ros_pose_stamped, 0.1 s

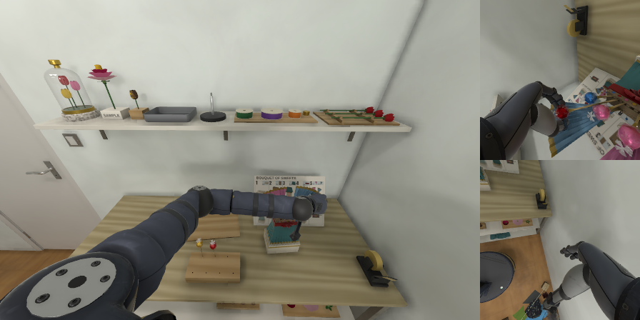R 331 -380 443, -41 11 -91, 88 -24 -42, 96, tips 15 -12 123, 21 106 124, 4 106 125, -13 107 122, -28 104 102. L 694 86 339, 76 47 -46, -43 88 19, 26, tips 15 -27 124, 23 -67 125, 6 -69 125, -10 -42 56, -22 -42 51. Base. Head 34 32. Camera 124 50 845, 71 48 -52, 56 -83 0
right_pose: {position: {x: 0.3312, y: -0.3802, z: 0.4431}, orientation: {x: -0.775, y: -0.594, z: 0.132, w: 0.170}}
right_gripper: {position: 0.0960}
right_thumb: {thumb_x: 0.0149, thumb_y: -0.0121, thumb_z: 0.1231}
right_index: {index_x: 0.0211, index_y: 0.1057, index_z: 0.1242}
right_middle: {middle_x: 0.0039, middle_y: 0.1063, middle_z: 0.1253}
right_ring: {ring_x: -0.0125, ring_y: 0.1067, ring_z: 0.1216}
right_little: {little_x: -0.0282, little_y: 0.1044, little_z: 0.1022}
left_pose: {position: {x: 0.6938, y: 0.0864, z: 0.3389}, orientation: {x: -0.143, y: 0.842, z: 0.195, w: 0.482}}
left_gripper: {position: 0.0261}
left_thumb: {thumb_x: 0.0145, thumb_y: -0.0268, thumb_z: 0.1241}
left_index: {index_x: 0.0234, index_y: -0.0671, index_z: 0.1252}
left_middle: {middle_x: 0.0057, middle_y: -0.0688, middle_z: 0.1253}
left_ring: {ring_x: -0.0101, ring_y: -0.0424, ring_z: 0.0561}
left_little: {little_x: -0.0220, little_y: -0.0423, little_z: 0.0509}
base: {forward: 0.0000, left: 0.0000, turn_left: 0.000}
head: {pan: 0.596, tilt: 0.551}

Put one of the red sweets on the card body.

right_pose: {position: {x: 0.3312, y: -0.3801, z: 0.4431}, orientation: {x: -0.775, y: -0.594, z: 0.132, w: 0.170}}
right_thumb: {thumb_x: 0.0149, thumb_y: -0.0120, thumb_z: 0.1231}
left_pose: {position: {x: 0.6936, y: 0.0867, z: 0.3367}, orientation: {x: -0.142, y: 0.842, z: 0.197, w: 0.481}}
left_gripper: {position: 0.0111}
left_thumb: {thumb_x: 0.0168, thumb_y: -0.0471, thumb_z: 0.1174}
left_index: {index_x: 0.0226, index_y: -0.0558, index_z: 0.1225}
left_middle: {middle_x: 0.0055, middle_y: -0.0586, middle_z: 0.1220}
left_ring: {ring_x: -0.0106, ring_y: -0.0419, ring_z: 0.0567}
left_little: {little_x: -0.0217, little_y: -0.0423, little_z: 0.0508}
head: {pan: 0.594, tilt: 0.551}
